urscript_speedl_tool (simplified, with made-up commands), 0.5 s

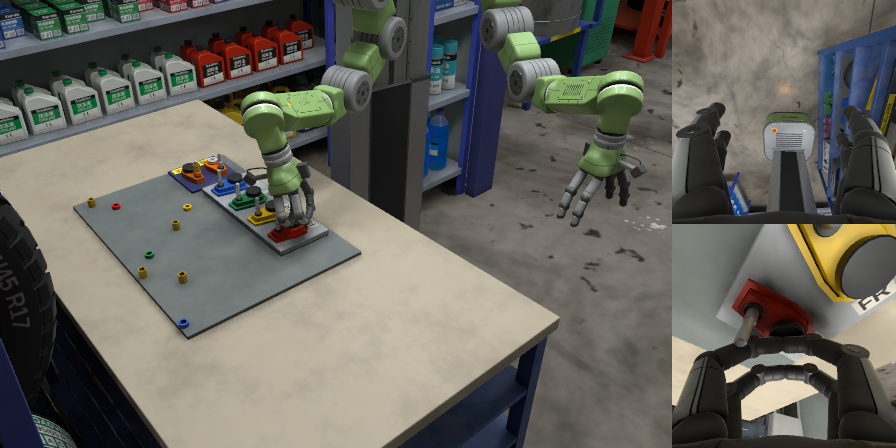R -83 776 1172, 28 96 -6, 17 2 99, 0, tips 18 -7 123, 18 5 123, -18 5 128, -18 -5 128. L 536 749 1179, 0 100 0, -86 0 -51, 126, tips 18 74 147, 18 -74 147, -18 -74 147, -18 74 147. Base. Camera 826, -1 55 83, 100 1 0

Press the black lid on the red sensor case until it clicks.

right: speedl(in_tool([-0.009, -0.001, -0.028, 0.00, 0.00, 0.00]), a=5)
right: rq_move(255)
right: set_thumb([0.000, -0.006, 0.004])
right: set_index([0.000, 0.008, 0.006])
right: set_middle([0.000, 0.010, 0.008])
right: set_ring([0.000, -0.009, 0.007])
left: speedl(in_tool([0.001, 0.001, 0.000, 0.00, 0.00, 0.00]), a=5)
left: rq_move(0)
left: set_thumb([0.000, 0.000, 0.000])
left: set_index([0.000, 0.000, 0.000])
left: set_middle([0.000, 0.000, 0.000])
left: set_ring([0.000, 0.000, 0.000])
set_base([0.000, 0.000, 0.000])
